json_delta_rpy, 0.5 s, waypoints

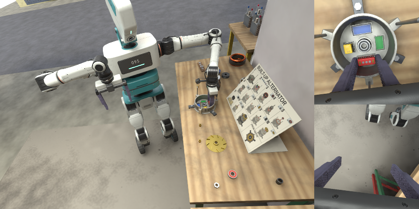R 332 -167 253, 0 0 -100, 0 100 0, 128. L 369 395 23, 0 0 -100, -95 32 0, 46. Base. Camera 1068 -60 887, -70 10 -71, 30 94 -16

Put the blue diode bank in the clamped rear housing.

{"right": {"position": {"x": 0.0, "y": 0.0, "z": 0.2}}, "left": {"position": {"x": -0.6, "y": 0.0, "z": 26.1}, "rotation": {"roll": 0.0, "pitch": 0.0, "yaw": -0.2}}, "base": {"forward": 0.1, "left": 0.0, "turn_left": 0.0}}
